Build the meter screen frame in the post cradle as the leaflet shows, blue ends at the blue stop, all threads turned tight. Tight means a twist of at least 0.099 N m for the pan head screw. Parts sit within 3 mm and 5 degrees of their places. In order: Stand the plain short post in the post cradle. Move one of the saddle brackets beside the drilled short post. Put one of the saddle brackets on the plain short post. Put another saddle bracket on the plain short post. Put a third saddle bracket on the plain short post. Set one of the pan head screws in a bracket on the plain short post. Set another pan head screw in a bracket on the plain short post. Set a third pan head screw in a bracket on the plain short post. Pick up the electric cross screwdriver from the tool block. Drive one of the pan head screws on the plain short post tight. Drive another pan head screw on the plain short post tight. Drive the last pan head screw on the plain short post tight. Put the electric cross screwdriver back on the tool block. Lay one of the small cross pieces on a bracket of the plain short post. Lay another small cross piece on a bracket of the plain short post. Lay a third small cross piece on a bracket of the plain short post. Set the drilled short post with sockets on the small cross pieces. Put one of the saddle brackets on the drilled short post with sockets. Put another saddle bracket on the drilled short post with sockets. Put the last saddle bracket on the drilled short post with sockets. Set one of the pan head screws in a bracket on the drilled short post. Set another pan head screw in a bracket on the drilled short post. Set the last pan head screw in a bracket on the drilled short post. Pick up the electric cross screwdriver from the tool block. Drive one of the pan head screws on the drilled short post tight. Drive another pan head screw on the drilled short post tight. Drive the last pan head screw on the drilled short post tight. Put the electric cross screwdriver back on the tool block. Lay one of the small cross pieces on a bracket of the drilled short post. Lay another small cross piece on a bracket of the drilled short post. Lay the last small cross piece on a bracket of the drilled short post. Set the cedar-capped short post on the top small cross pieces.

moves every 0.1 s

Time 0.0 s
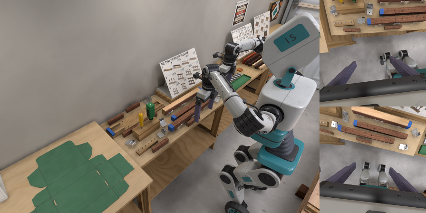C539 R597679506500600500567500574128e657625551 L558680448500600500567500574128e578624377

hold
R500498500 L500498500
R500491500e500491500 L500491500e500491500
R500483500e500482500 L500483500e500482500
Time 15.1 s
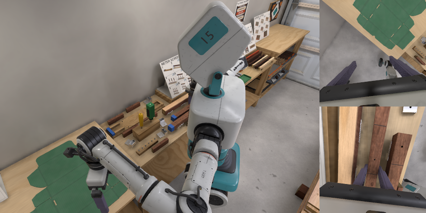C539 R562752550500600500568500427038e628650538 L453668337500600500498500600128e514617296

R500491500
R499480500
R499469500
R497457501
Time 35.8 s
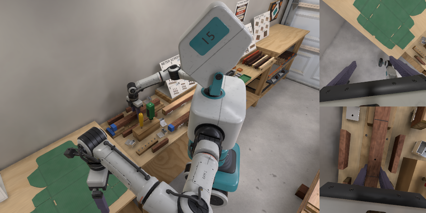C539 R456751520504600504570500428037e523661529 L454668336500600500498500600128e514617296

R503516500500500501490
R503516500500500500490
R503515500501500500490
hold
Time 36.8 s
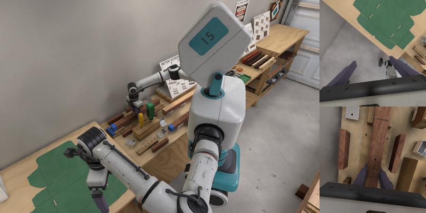C539 R456751520503600503570500428038e524661530 L453668337500600500498500600128e514617296

R503480501501500499500
R501469502502500498500
R502470501503500497500
R501478501503500497500
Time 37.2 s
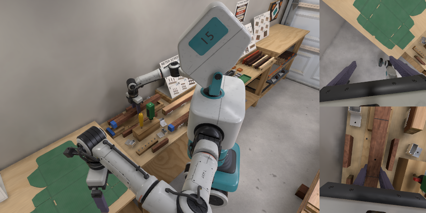C539 R457741520506600506570500428038e524656532 L453668337500600500498500600128e514617296

R501486501
R501492500
R500495500
R500497500
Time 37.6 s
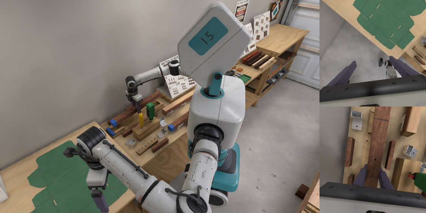C539 R457737521507599507570500428038e524654532 L453668337500600500498500600128e514617296

R500498500
R500498500
hold
hold
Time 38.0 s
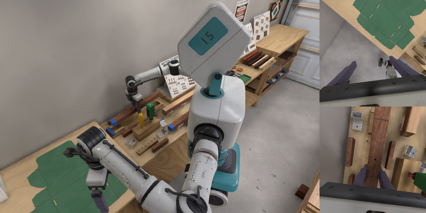C539 R457736521507599507570500428038e524654532 L453668337500600500498500600128e514617296

hold
R500504500
R500509500501500499500
R499518501
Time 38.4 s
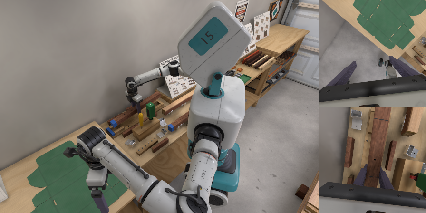C539 R457740521508599508570500428038e523655531 L453668337500600500498500600128e514617296

R498523501
R500523501
R500518500
R500514500
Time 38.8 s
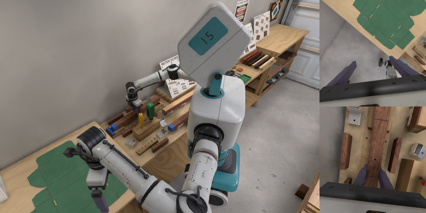C539 R457749521508599507570500429037e522660528 L453668337500600500498500600128e514617296

R500511500501500499500
R499508499
R498504497
R498504497502500499500
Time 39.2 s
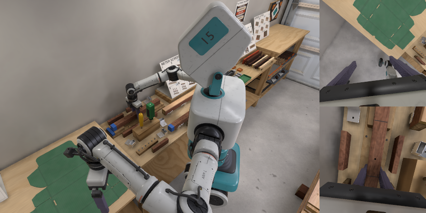C539 R456751520508599507570500428038e521661527 L453668337500600500498500600128e514617296

R499504499
R499506499500500500500
R499509499499500501500
R499513499499500502500
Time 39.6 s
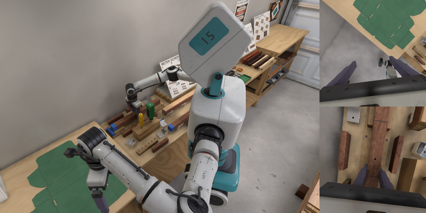C539 R456751520508599507570499428038e521662526 L454668337500600500498500600128e514617296

R499516499498500503500
R499519499498500503500
R500521499
R499502501500500499500
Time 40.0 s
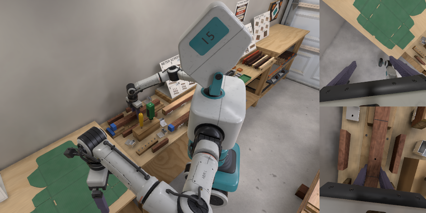C539 R456752520506600506569500428038e522662528 L454668337500600500498500600128e514617296

hold
hold
L500500500
hold
hold
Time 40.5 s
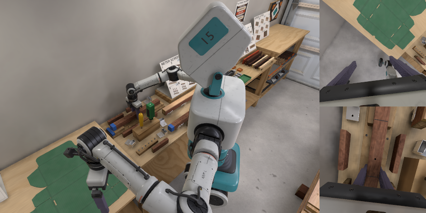C539 R455752520506600505569499428038e522662527 L453668337500600500498500600128e514617296

R500500500
R500499500
R500496500
R500493501
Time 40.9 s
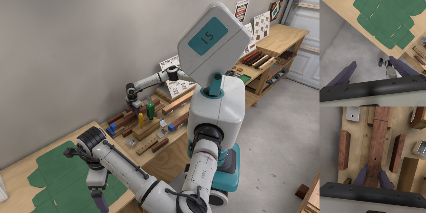C539 R455751520507600505569499428038e522662528 L453668337500600500498500600128e514617296

R499492500
R499495500501499500500
R500498500501498500500
R500499500500496500500
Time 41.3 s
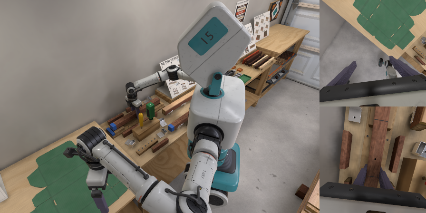C539 R455750520507600506571500429038e522661528 L453668337500600500498500600128e514617296

R500500501500495499500
R500500501501495499500
R500500500501496500500
R500500501501496500500
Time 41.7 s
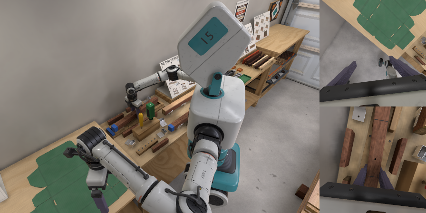C539 R455750521507599508576500435038e522661527 L453668337500600500498500600128e514617296

hold
R500501500500498499500
R500502500
R500503500
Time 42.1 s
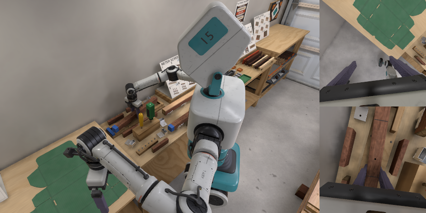C539 R455751521507599508577499437038e521661527 L453668337500600500498500600128e514617296

R501503500
R501504500
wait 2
R501504500500500500510
hold
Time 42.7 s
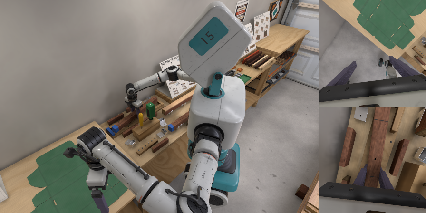C539 R455751521507599508577500437038e521661527 L453668337500600500498500600128e514617296

hold
hold
hold
hold
hold
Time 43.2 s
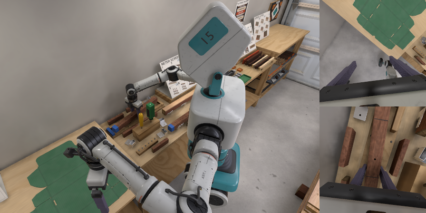C539 R455752521507599508577500437048e521662527 L453668337500600500498500600128e514617296

hold
R500500501
R500498501499500500500
R501494501498500501500
R501491500497500502500
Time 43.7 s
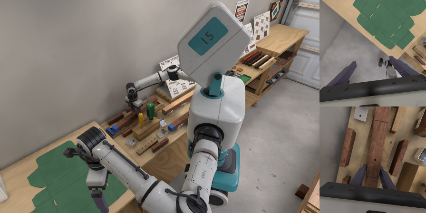C539 R455751521506600507578500437048e522661528 L453668337500600500498500600128e514617296

R500490500496500503500
R500489500496500503500
R500490500496500503500
R500492500497500502500
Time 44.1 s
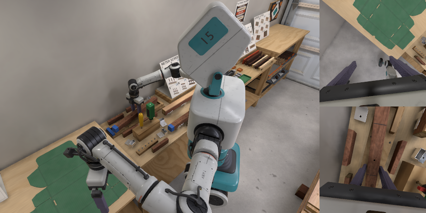C539 R456746521501600501578500437048e526659533 L453668337500600500498500600128e514617296

R500494501
R500496500499500501500
hold
hold
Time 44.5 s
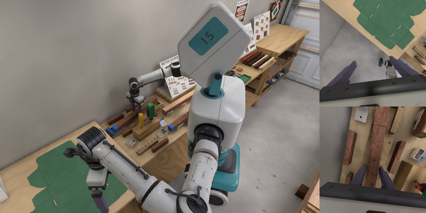C539 R456744521500600500578500437048e528658534 L453668337500600500498500600128e514617296

hold
R500500500500500500460
R500500500500500500460
R500500500500500500460
R500500500500500500460
R500500500500500500490
R500500500500500500490
R500500500500500500490
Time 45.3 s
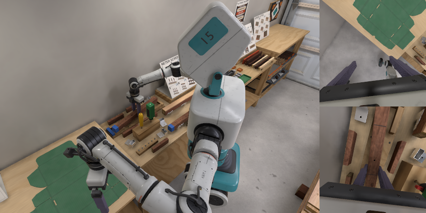C539 R456744521500600499577500437038e528658534 L453668337500600500498500600128e514617296

R500499500
R500497500
R500494500501501500500
R500491500501502499500
R500492500501504499500
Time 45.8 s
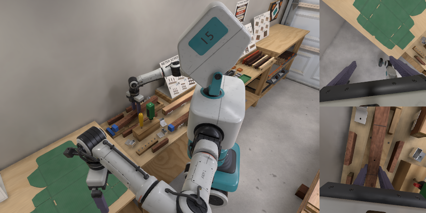C539 R456742521501600500576499435038e527658534 L453668337500600500498500600128e514617296

R500493500501505499500
R501494501502505498500
R501494501502505498500
R501495501502504499500
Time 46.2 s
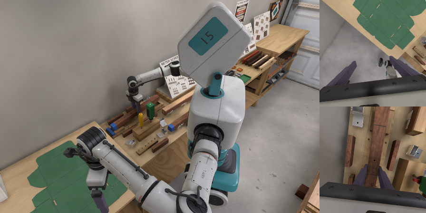C539 R456740522504600503571500429038e526656533 L453668337500600500498500600128e514617296

R501496500501503499500
R501497500501502499500
R500497500
R500498500500501500500
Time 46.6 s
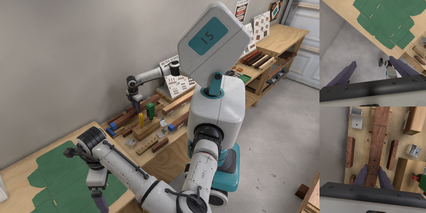C539 R456739522505600504569500427038e525656533 L453668337500600500498500600128e514617296

hold
hold
R501502500
R501505500
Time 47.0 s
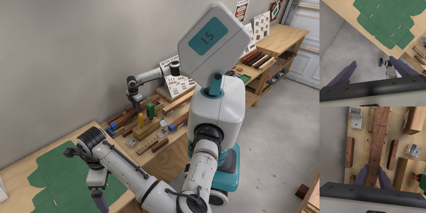C539 R456740522505600504568500427038e526656533 L453668337500600500498500600128e514617296

R501508500
R500510500500500501500
R500510500
R500508500
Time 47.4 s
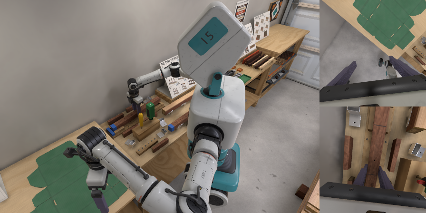C539 R457745522504600504568500427038e526658533 L453668337500600500498500600128e514617296

R498504498
R496500497
hold
R499499499
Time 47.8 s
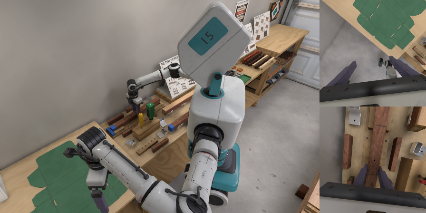C539 R456745521504600504568500427038e525659531 L453668337500600500498500600128e514617296

R499502499499500501500
R500505499498500502500
R500506500498500502500
R500507500498500502500
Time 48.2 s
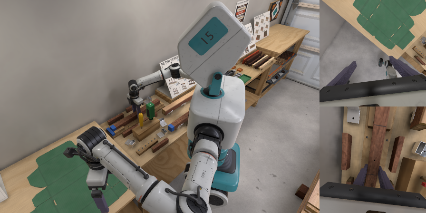C539 R456748521501600501568500427038e526660533 L453668337500600500498500600128e514617296

R501507500
R501506500499500501500
R500503500
hold
hold
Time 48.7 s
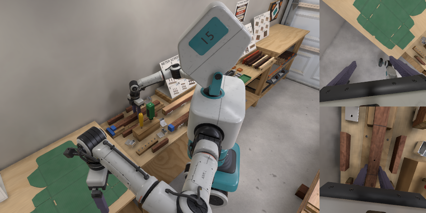C539 R456750521500600499568500427038e527661533 L453668337500600500498500600128e514617296

R500503500500500500510
hold
hold
hold
hold
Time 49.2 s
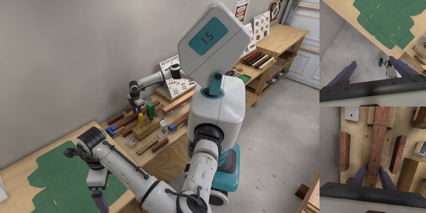C539 R456750521500600499568500427048e527662533 L453668337500600500498500600128e514617296

hold
hold
hold
R501493500
R501485500
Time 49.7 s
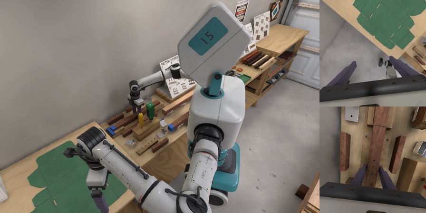C539 R456748521500600500568500427048e527661533 L453668337500600500498500600128e514617296

R500476501
R500469502500499500500
R504466508501491501500
R510467515503482501500
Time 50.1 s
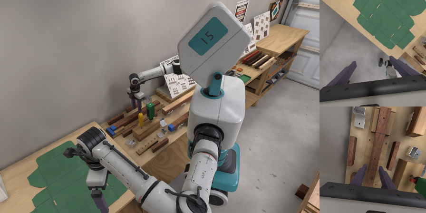C539 R457735524498600501575502434048e530655537 L453668337500600500498500600128e514617296

R515471526504473502500
R519475534505467502500
R522480538506464502500
R523484539507463501500
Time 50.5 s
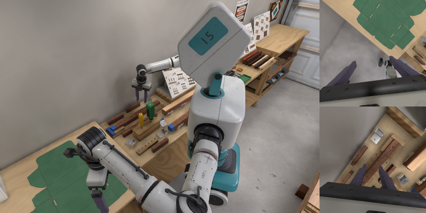C539 R465726536493600506595508471048e542649546 L453668337500600500498500600128e514617296

R523486540508463500500
R523487540508463500500
R522490541509463499500
R521493540509464498500
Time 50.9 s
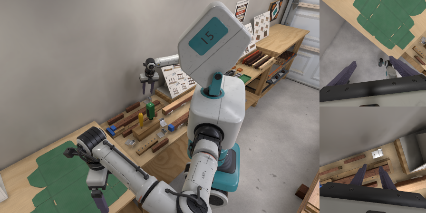C539 R476720556487598514594508535048e558646553 L453668337500600500498500600128e514617296

R517499535509467498500e526494508
R513506529508472498500e520497504
R506514521506481498500
R501520514503490499500
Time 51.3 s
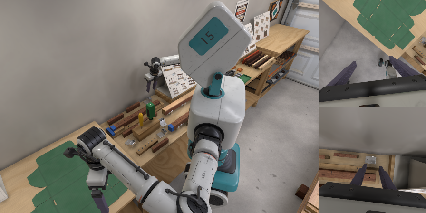C539 R481724567483597519575500566048e566646554 L453668337500600500498500600128e514617296

R499516507502496500500
R499508503501499500500
R499503500
R499502500
